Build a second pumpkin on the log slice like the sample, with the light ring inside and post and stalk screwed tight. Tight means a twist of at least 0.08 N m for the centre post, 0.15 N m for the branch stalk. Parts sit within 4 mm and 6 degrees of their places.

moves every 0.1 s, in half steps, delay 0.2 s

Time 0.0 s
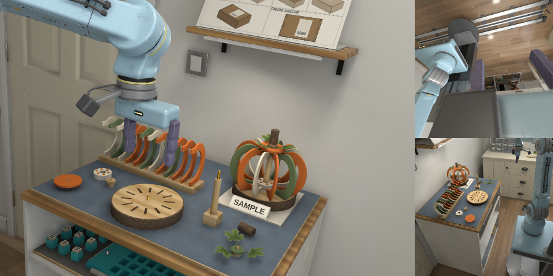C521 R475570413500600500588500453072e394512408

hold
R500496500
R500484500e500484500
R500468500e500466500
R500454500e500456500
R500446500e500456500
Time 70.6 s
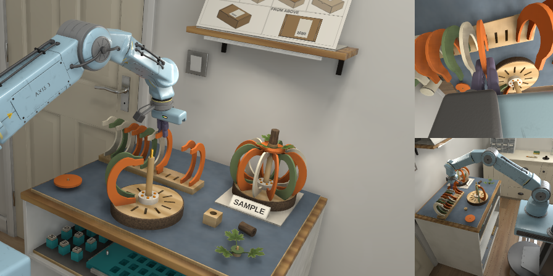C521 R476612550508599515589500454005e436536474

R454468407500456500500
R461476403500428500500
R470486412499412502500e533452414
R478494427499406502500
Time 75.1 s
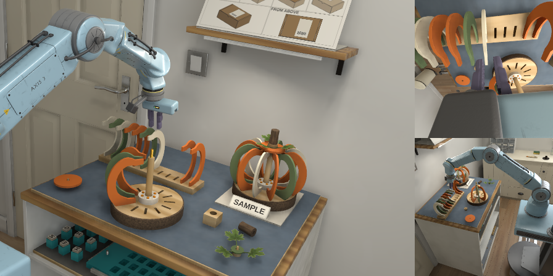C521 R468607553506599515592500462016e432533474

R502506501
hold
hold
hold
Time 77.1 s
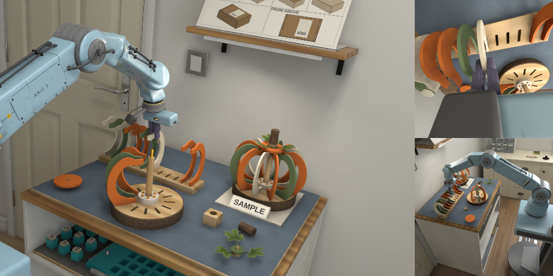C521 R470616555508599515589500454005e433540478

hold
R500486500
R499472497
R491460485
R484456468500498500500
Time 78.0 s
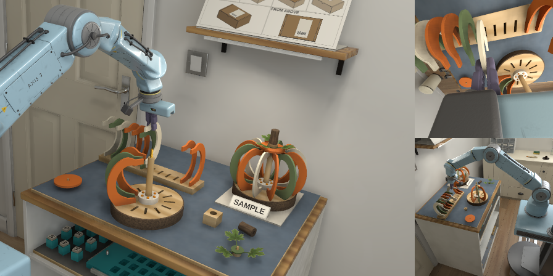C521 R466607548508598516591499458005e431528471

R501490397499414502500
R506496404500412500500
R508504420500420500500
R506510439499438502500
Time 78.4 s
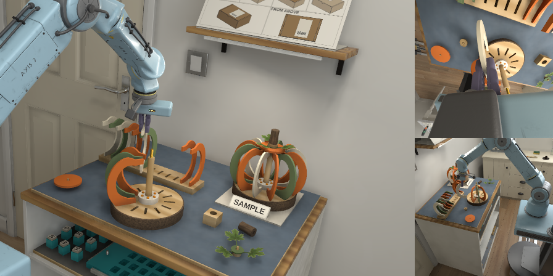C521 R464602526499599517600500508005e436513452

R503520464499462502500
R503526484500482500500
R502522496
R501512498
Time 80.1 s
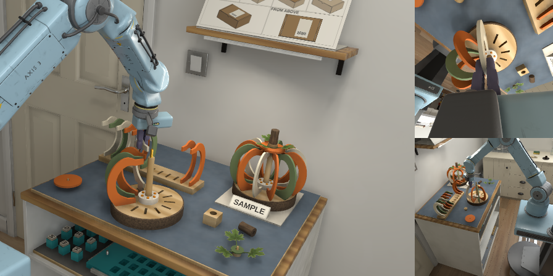C521 R465609512494599509584500554005e442512445

R501520498
R501530498
R501538498
hold
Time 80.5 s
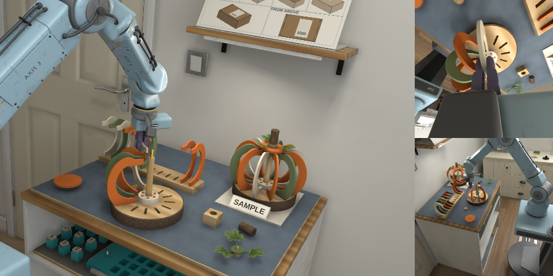C521 R465610512495599509584499554005e442513446

R505534494
hold
hold
R502520495
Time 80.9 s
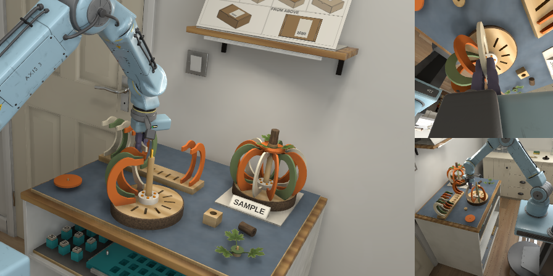C521 R464611513495599511584499554005e443513446

R502510496497500501500
R499500497500500500500
R496492498
R496488498
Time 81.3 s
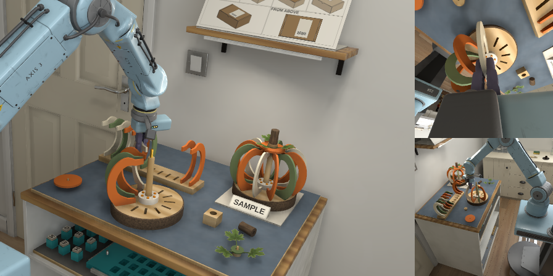C521 R465611513494599510584499554004e443513446

R496490500
R498496499
hold
hold
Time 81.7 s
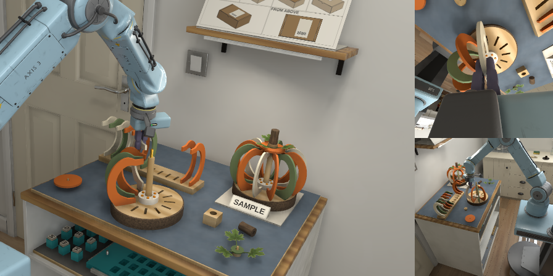C521 R464609512495599510584499554004e442512445

R505500498503500503500
R510502498506502505500
R510502498506502505500
R505502498505500504500
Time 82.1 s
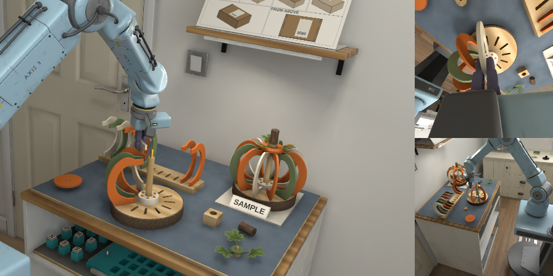C521 R464609512493599512584499554004e442512444

hold
hold
hold
R501506498
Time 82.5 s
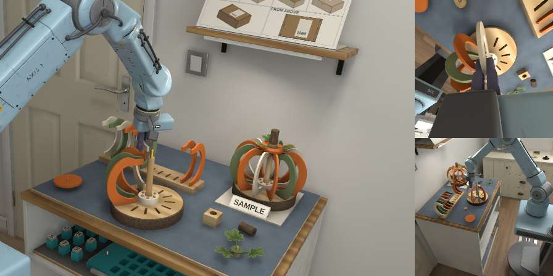C521 R465610512491598515584500554004e445513442

R501512498
R500518500
R498520499
R500528500
R500536500
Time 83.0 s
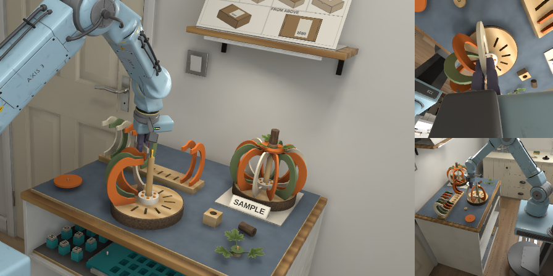C521 R465611512491599515584499554004e445513443

R501536498
hold
hold
hold
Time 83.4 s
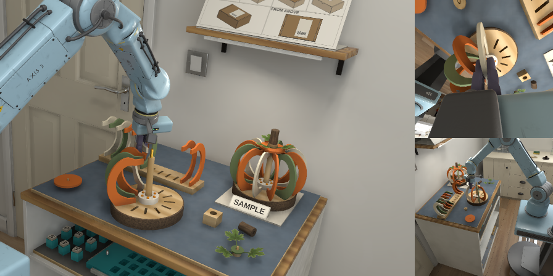C521 R465612512491598516584499554005e446513443

R502520496
R501510498
R498500499500500500500
R496492498
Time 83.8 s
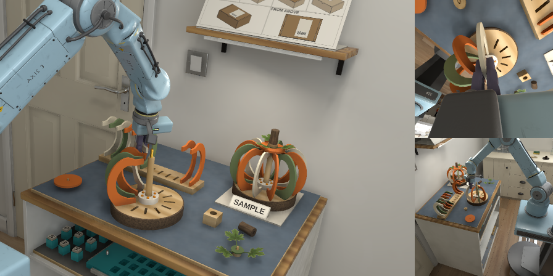C521 R465612512491598516584499554004e446513443

R496488498
R496490498
hold
hold
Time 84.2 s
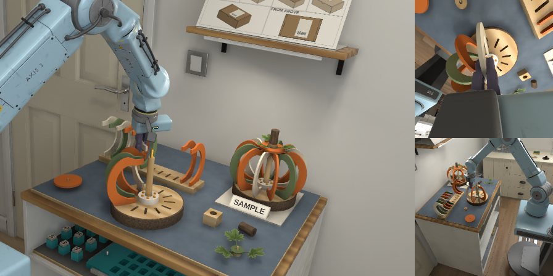C521 R464610512491598516584499554004e445512442

hold
R504500502503500503500
R505500502506500505500
R506502501505502504500
R504502500503502503500
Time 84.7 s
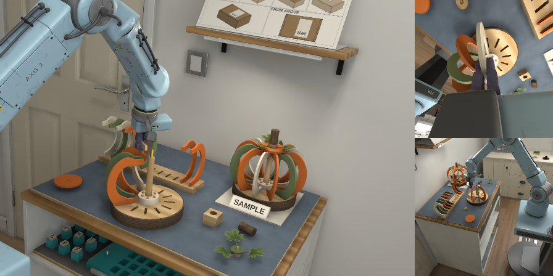C521 R464610512490598517584499554004e445512442

hold
hold
hold
hold
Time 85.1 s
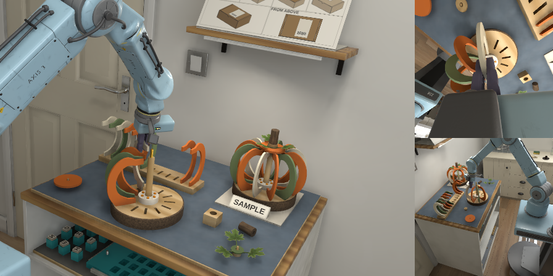C521 R466610512488597519585500553004e447513440

hold
R502506501499498502500
R502512501498498504500
R502518501
R500520500
R498520499501500498500
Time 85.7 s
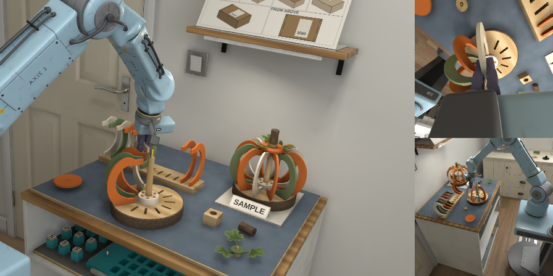C521 R466611512486597518584502554004e448514441

R496518498502500496500
R496512498
hold
hold
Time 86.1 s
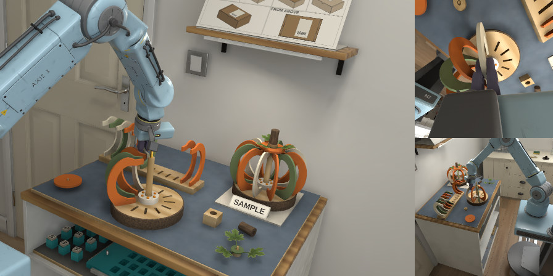C521 R466616512487597519584500554004e449515442

hold
hold
hold
hold
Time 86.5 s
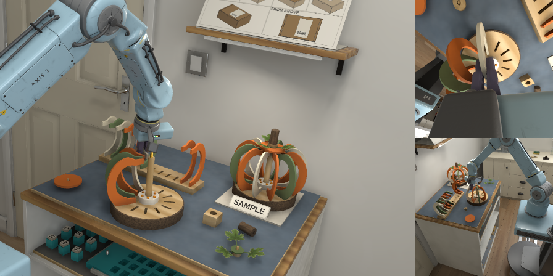C521 R465616512488597520584500554004e449515442

hold
hold
hold
R499504502500500500510
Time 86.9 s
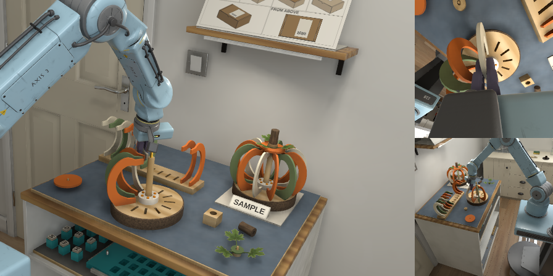C521 R465616512488597520584500554004e449515442

R499504502500500500507
hold
hold
R501498498
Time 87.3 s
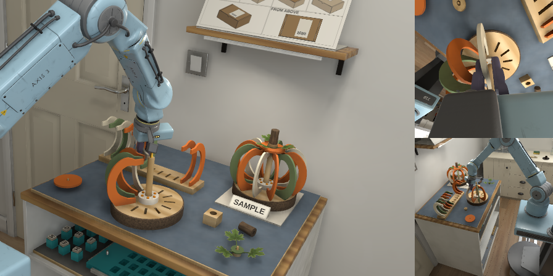C521 R465616512488597520584500554016e449516442

hold
R498498499
hold
hold
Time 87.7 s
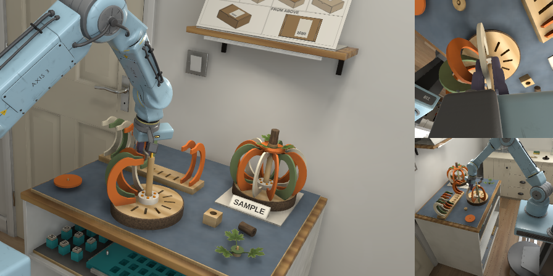C521 R465616512488597520584500554013e449515442

R501498498
hold
R500498500
R500490500
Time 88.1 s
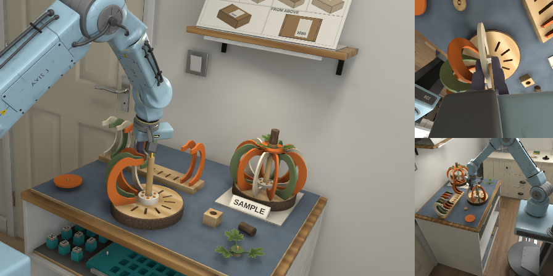C521 R465616511488597520584500554013e449515442

R498480499
R498460499
R498448499500498500500
R496454494498486499500
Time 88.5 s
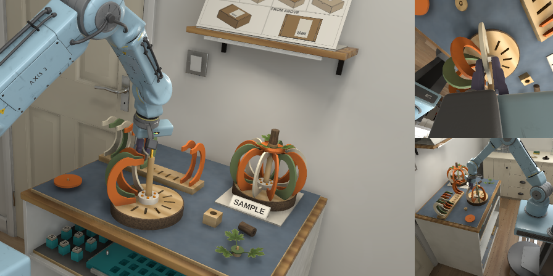C521 R465612511488597520584500554013e448514441

R492470488496472498500
R486486483495450496500
R480496476494436495500
R483506479495446496500
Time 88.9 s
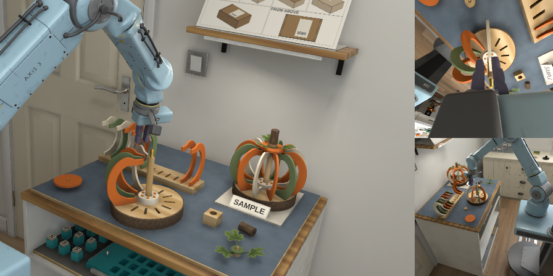C521 R463604509486598515570500571013e446510437

R491510487497462497500
R496510494498480499500
R498508499
hold
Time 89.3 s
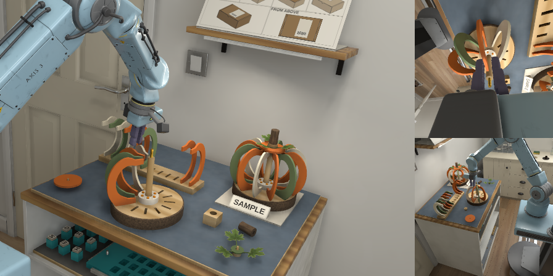C521 R461605506485599508547500588013e447510436

hold
hold
R506500507500508500500
R513500515500520500500
R527502528500536500500
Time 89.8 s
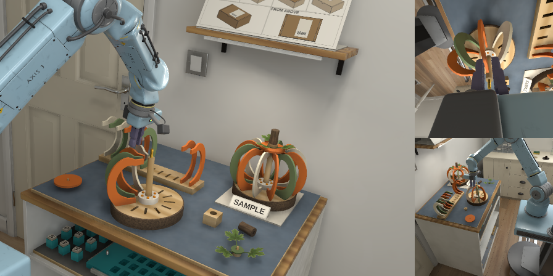C521 R461606506485599507546500589013e447511437

R541502541501550498503
R555502553500568500500
R565502565500582500500
R570502569500586500500
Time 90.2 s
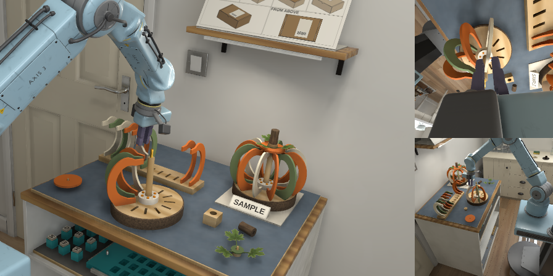C521 R466606512487599511567500574013e448513441

R570502569500588500500
R570502569500588500500
R569502566501584498500
R559502558499574497500
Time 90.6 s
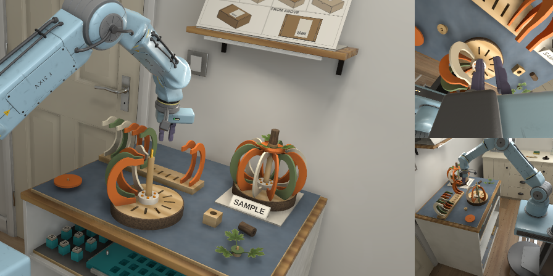C521 R481606526496599516598501520016e447522453

R547502546498560499500
R532504530500542500500
R520508518501526498500
R509506509501512498500
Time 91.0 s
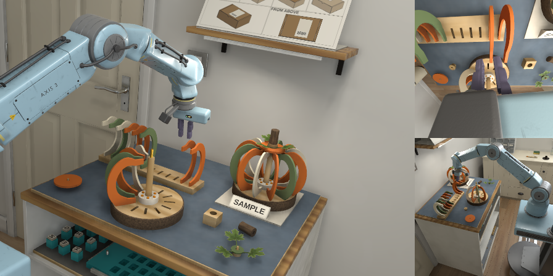C521 R493606539506599515594500465016e446535466

R505506504
hold
hold
hold
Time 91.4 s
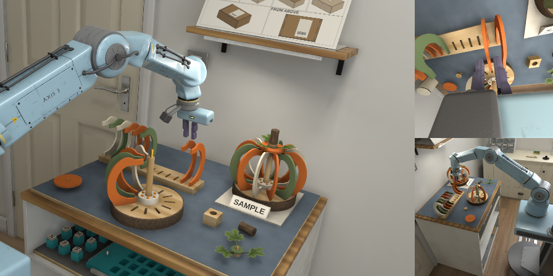C521 R496608541508599515589500454016e447539469

R500510500
R501520498
R501530498
R501534498
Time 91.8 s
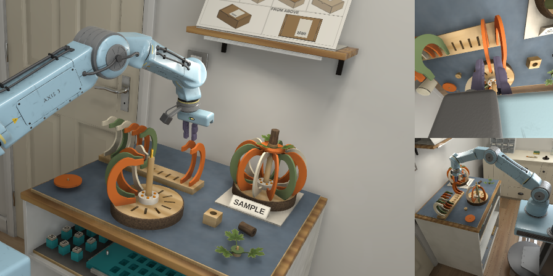C521 R496609541508599515589500454016e447539469

R503530499
R503522499
hold
hold
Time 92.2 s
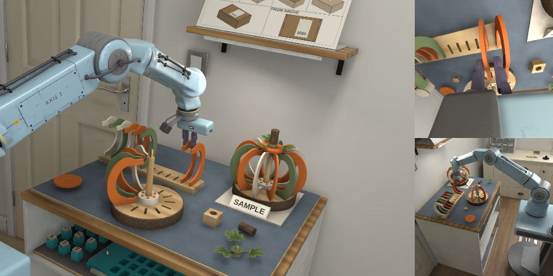C521 R497616541508599515589500454016e448542470

R500500500
R500500500500502500484
hold
hold
hold
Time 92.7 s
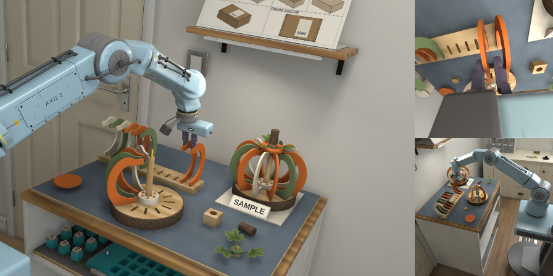C521 R497616541508599515589500454014e448542470

hold
hold
hold
hold
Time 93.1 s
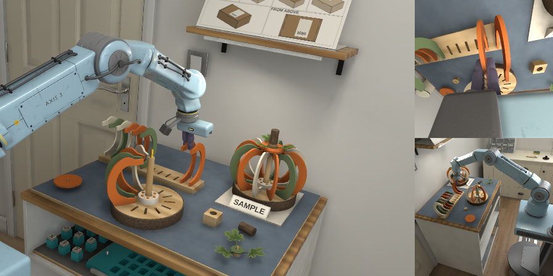C521 R497616541508599515588500453005e448542470

R500488500
R499472497
R491460485
R483456470500498500500e491446467
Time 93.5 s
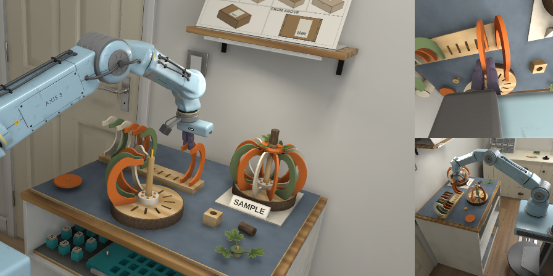C521 R497616541508599515588500453005e448542470

R467458448500490500500
R453464430500482500500
R434470422500466500500
R423480423499448502500
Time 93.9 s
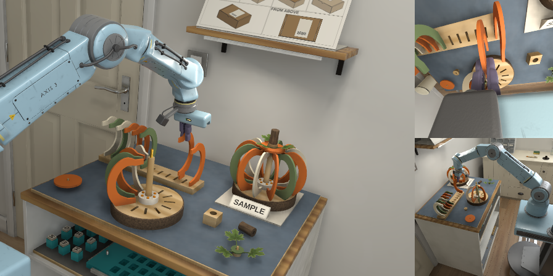C521 R493607535508599515590500456005e446530463

R429492435499444502500
R440504449499450502500
R463516470499466502500
R484526486500482500500
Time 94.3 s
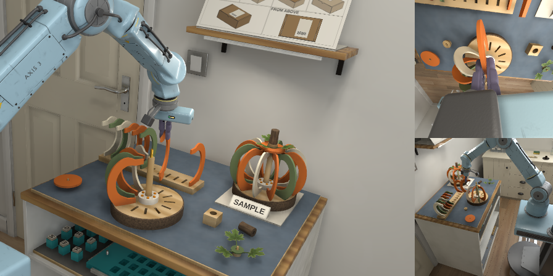C521 R478603518502598517599500488005e441513448

R495524496
R498514499
R499506502
hold
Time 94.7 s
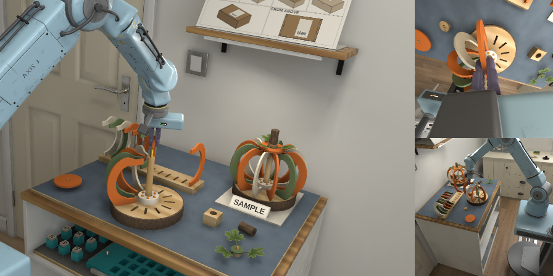C521 R473607514499599517600500505005e442512445

R500500500
hold
hold
R500506500
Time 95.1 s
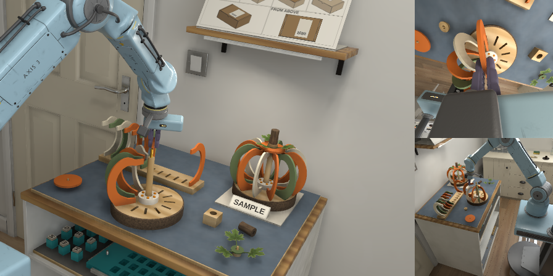C521 R473608514499599517600500504005e442512445

R500512500
R500516500
R500518500
R500520500
